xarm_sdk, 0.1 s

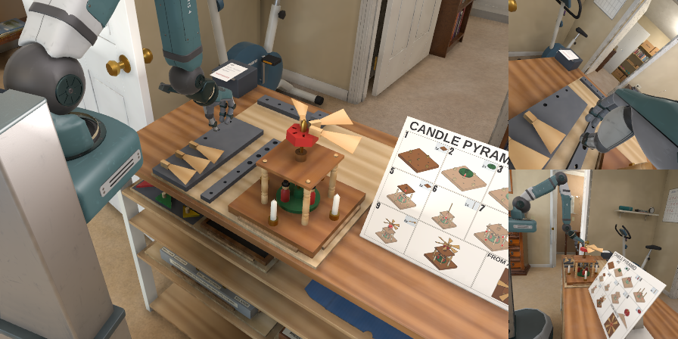R 512 -59 155, 9 2 -100, 97 -21 8, 22, tips 15 28 124, 24 65 126, 7 66 125. Base. Camera -418 -545 843, 72 30 -63, 38 -92 -1
arm.set_servo_cartesian([511.8, -59.4, 155.1, 175.3, -2.2, 77.9])
arm.set_gripper_position(194)
arm.move_thumb(15.0, 28.5, 124.4)
arm.move_index(24.0, 65.2, 125.9)
arm.move_middle(6.7, 65.7, 125.2)
base.move(0.0, 0.0, 0.0)

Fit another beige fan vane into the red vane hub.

arm.set_servo_cartesian([524.2, -12.9, 122.2, 175.7, -7.8, 76.9])
arm.set_gripper_position(196)
arm.move_thumb(15.2, 28.4, 124.4)
arm.move_index(24.0, 65.1, 125.9)
